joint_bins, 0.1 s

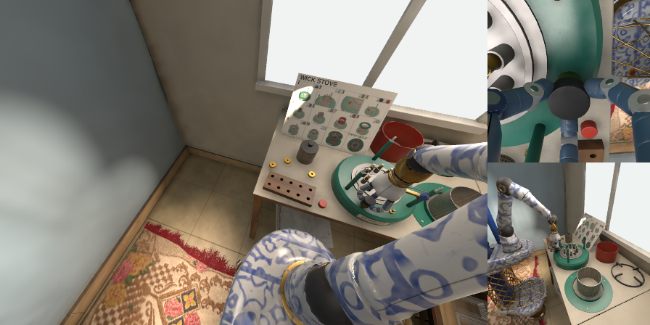R joints 50 23 27 118 -16 42 -155, 401 -177 899, 0 0 -100, -79 61 0, 32, tips 0 -24 146, 21 12 146, -20 12 146. Torso joints 500. Base. Camera -5 173 1520, 55 18 -81, 32 -95 0

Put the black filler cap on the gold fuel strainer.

128 129 128 128 127 127 129 31 128 128 128 128 128 128 128 128 128 128 128 128 128
